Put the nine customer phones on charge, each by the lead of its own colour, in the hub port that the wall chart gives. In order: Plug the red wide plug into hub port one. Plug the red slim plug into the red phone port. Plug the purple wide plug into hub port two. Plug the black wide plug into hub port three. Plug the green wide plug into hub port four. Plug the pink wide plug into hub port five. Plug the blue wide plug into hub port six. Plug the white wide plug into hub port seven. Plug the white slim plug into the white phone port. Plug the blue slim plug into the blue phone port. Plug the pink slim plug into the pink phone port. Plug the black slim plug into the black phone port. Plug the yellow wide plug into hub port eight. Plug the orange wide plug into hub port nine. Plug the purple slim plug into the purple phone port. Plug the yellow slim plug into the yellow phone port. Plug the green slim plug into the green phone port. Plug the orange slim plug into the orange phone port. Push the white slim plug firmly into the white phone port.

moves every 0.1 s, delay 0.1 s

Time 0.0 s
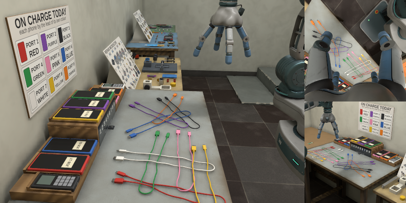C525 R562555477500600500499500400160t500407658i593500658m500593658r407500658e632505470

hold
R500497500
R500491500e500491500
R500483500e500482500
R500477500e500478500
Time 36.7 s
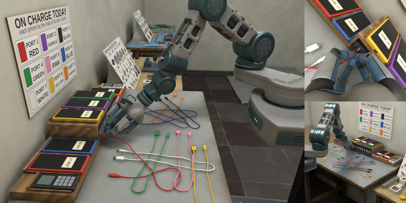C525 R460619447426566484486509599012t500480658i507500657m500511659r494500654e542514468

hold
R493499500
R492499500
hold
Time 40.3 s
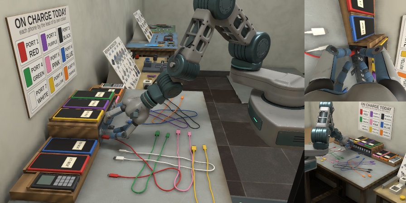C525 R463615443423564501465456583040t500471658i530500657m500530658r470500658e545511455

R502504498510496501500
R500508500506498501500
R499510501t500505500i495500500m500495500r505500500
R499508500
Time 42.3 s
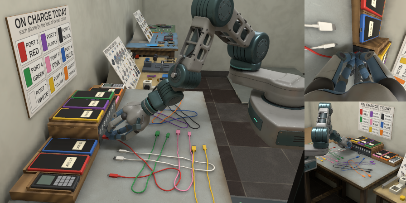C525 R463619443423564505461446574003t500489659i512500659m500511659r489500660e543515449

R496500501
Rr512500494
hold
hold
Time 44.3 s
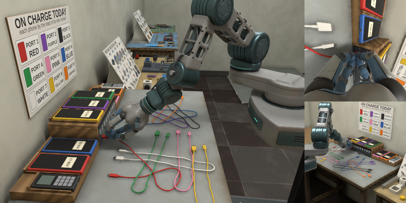C525 R463619442424565505459447574002t500490659i511500658m500511658r489500659e543515450

R490497502
hold
R494498502
R492498502i491500495
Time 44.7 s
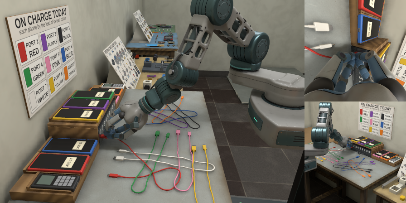C525 R462618442424564505460446574002t500490659i511500658m500511658r489500659e542514450

R492497502
R491498502
R491500502
hold
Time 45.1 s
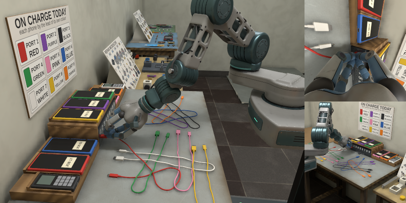C525 R461618442424565505459446574002t500490659i511500658m500511658r489500659e542514451

R490501502
R490502502
hold
hold
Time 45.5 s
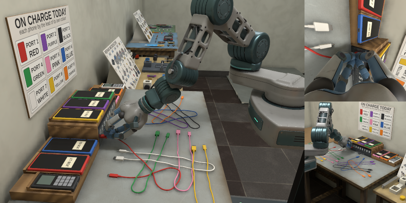C525 R462618442424565505459446574002t500490659i511500658m500511657r489500659e542515450

R490501502
hold
hold
R499501501500500501500
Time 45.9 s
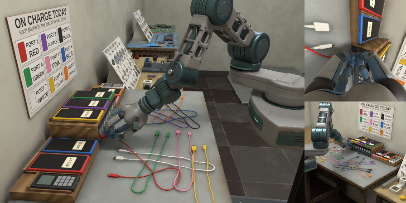C525 R462618442424565505459446574001t500490659i511500658m500511657r489500659e542515450

R500500501m500492496
R500500501500501502500t500504496i495500496m500496497r507500495
R501497502t500496498i503500498m500504499r498500497
R503494501t500490500i508500500m500509500r491500499
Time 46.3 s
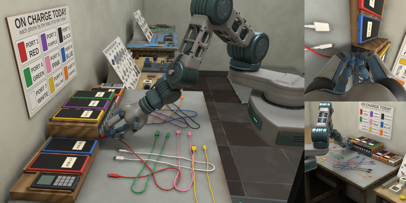C525 R462618443423564505460446574002t500490659i511500658m500511658r489500659e542515450

R506489500t500491499i508500500r491500499
R509484499t500493500r493500500
R510481499
R506487500t500499500
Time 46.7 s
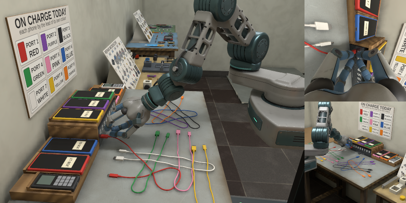C525 R464614443423563506461446574019t500481657i519500657m500519657r481500657e546511451

R502495500
hold
hold
hold
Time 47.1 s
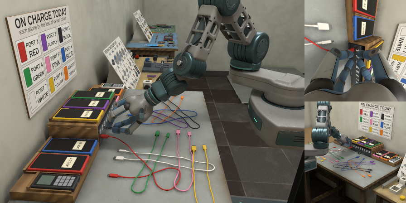C525 R466610443423563506461446574021t500480657i520500657m500520658r480500658e548508452

R500498496499504498500m500501500
R501496491499508495500
R502495486498512493500
R503495485497515492500
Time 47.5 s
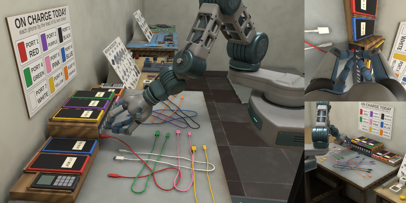C525 R466609440426567511464448578021t500480657i520500657m500520658r480500658e548507450

R503495485497517492500
R503495484496517492500
R503496484495516492500
R502497484495516492500
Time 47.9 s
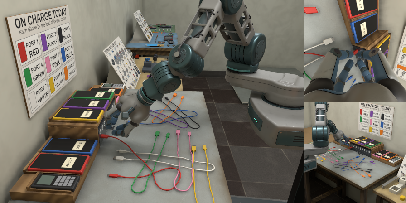C525 R468607434439576523479457588021t500480657i520500657m500520658r480500658e548506443

R502499484495517493500
R503500484495517493500
R503500485494516494500
R502501485493516494500
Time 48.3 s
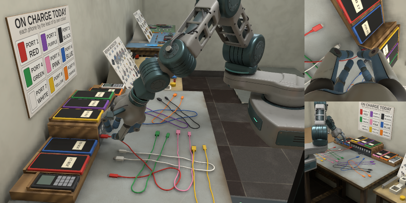C525 R469607427454584530498466594021t500480657i520500657m500520658r480500658e544508437

R502502484493516494500
R502502484493516495500
R503503485492516496500
R503503485491516496500
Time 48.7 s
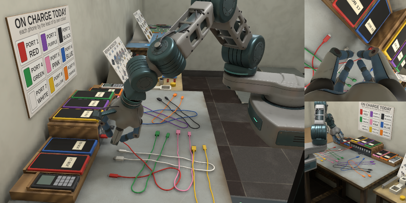C525 R471608420468590530519475595021t500480657i520500657m500520658r480500658e540510433

R503503485491516496500
R503504485491516497500
R503504485491516497500
R503505486491516498500
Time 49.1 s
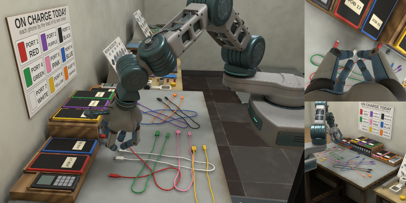C525 R473610413480595524540486590021t500480657i520500657m500520658r480500658e537512432

R503506485491516499500
R503506485491516499500
R503508485490516500500e497506506
R504510486490516500500e497508507
